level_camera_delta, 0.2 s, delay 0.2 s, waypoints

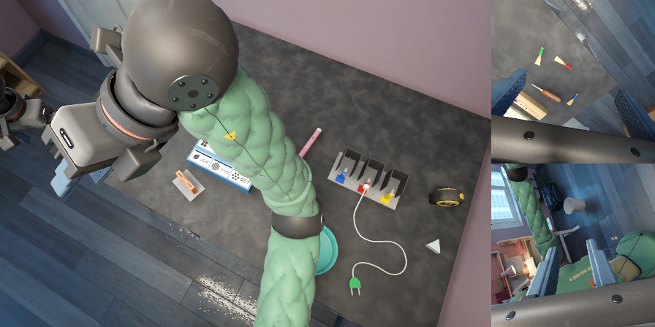R -201 325 109, -70 66 -26, 45 70 55, 34. L -495 639 321, 0 100 0, -100 0 -9, 110. Camera 885, -3 93 36, 100 3 0

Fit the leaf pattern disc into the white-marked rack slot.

R476616565528515461500 L500500500500500500500
